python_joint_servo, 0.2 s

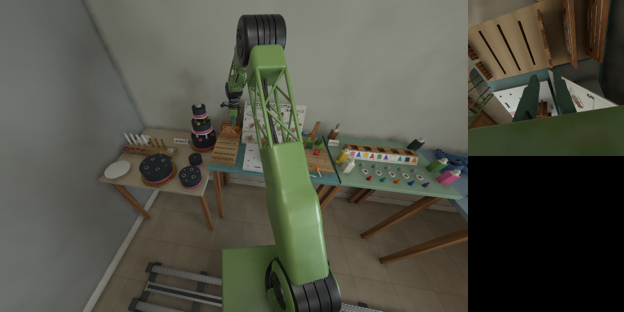R joints -8 46 88 0 46 -68, 939 128 1010, -1 -1 -100, 97 -22 0, 26. Torso joints 710. Base. Camera 21 189 1633, 70 -5 -71, -7 -100 0
arm.servo_j([-0.146, 0.798, 1.542, -0.007, 0.807, -1.194])
arm.gripper.move(0.026)
torso.move(0.710)
base.move(0.000, 0.000, 0.000)

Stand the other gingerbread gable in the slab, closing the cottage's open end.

arm.servo_j([-0.176, 0.824, 1.484, -0.002, 0.835, -1.168])
